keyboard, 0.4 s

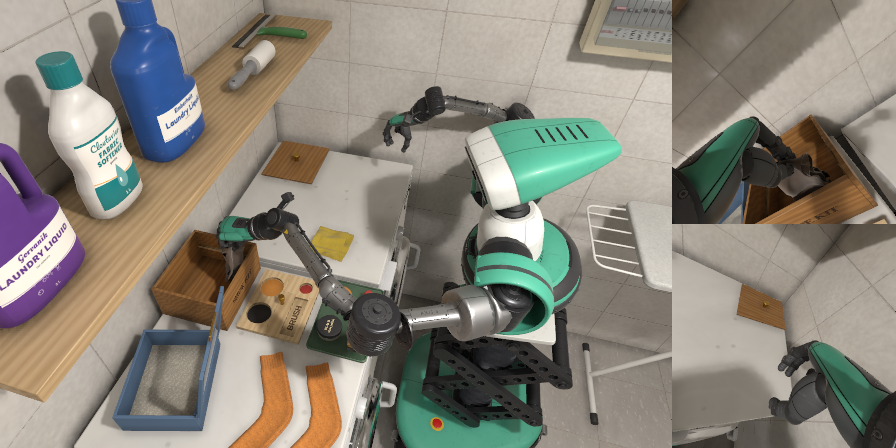R 199 848 1234, 0 100 0, -72 0 69, 41, tips 15 19 124, 24 75 125, 6 75 126, -10 40 66, -21 39 60. L -278 874 814, -33 94 10, 90 35 -27, 0, tips 13 -35 125, 24 -48 125, 6 -50 126, -10 -43 56, -22 -42 51. Base. Camera 1043, 0 70 71, 100 0 0

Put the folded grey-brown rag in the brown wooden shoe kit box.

L> a31 f47 w9
